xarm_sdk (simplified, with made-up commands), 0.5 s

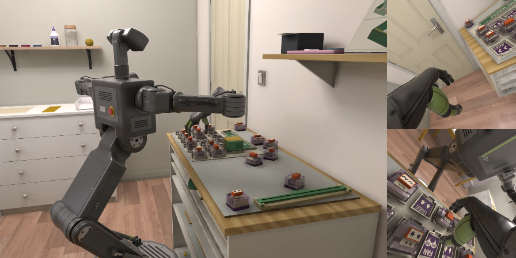R 333 -157 952, 18 26 -95, -82 57 -1, 70, tips 15 4 125, 24 89 126, 7 89 126, -10 41 62, -22 39 57. L 422 361 1000, 0 0 -100, -94 34 0, 60, tips 15 -9 125, 24 -84 125, 7 -84 126, -10 -41 66, -21 -39 59. Base. Camera -673 -1222 1339, 66 71 -24, 73 -68 -1
right.set_servo_cartesian([333.3, -156.9, 951.9, -179.6, 18.3, -124.3])
right.set_gripper_position(616)
right.move_thumb(15.2, 4.5, 124.6)
right.move_index(24.1, 89.2, 125.8)
right.move_middle(6.7, 88.9, 125.5)
right.move_ring(-10.1, 40.9, 61.5)
right.move_little(-21.7, 39.2, 57.4)
left.set_servo_cartesian([421.5, 360.9, 999.6, -179.9, -0.1, -110.1])
left.set_gripper_position(531)
left.move_thumb(15.1, -9.4, 124.6)
left.move_index(23.8, -84.4, 125.5)
left.move_middle(6.9, -84.3, 125.6)
left.move_ring(-9.9, -40.6, 65.6)
left.move_little(-21.0, -39.1, 59.5)
base.move(0.0, 0.0, 0.0)

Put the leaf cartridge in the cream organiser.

right.set_servo_cartesian([364.6, -272.6, 965.6, -179.8, 12.7, -143.4])
right.move_thumb(15.3, 4.6, 124.7)
right.move_index(24.1, 89.7, 125.7)
right.move_middle(6.6, 89.5, 125.5)
right.move_ring(-10.0, 40.7, 65.5)
right.move_little(-20.7, 39.2, 59.4)
left.set_servo_cartesian([421.2, 360.0, 1000.1, -179.9, 0.0, -110.1])
left.set_gripper_position(530)
left.move_thumb(15.0, -9.7, 124.7)
left.move_index(23.7, -84.2, 125.5)
left.move_middle(6.9, -84.1, 125.6)
left.move_ring(-9.9, -40.6, 64.9)
left.move_little(-21.4, -39.1, 58.8)
base.move(-0.1, -0.2, 0.0)
